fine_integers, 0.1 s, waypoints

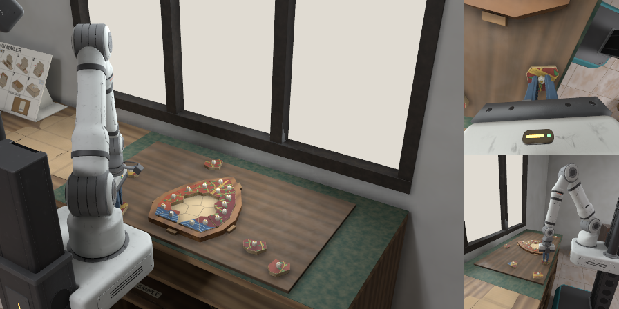R 343 199 780, 0 0 -100, -92 -39 0, 13. Base. Camera -787 -958 1849, 74 46 -49, 53 -85 0
34303,19895,77956,26128,-17396,17,1334,0,0,0

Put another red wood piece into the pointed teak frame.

34463,19766,79018,26168,-17385,-11,638,19,1,-2
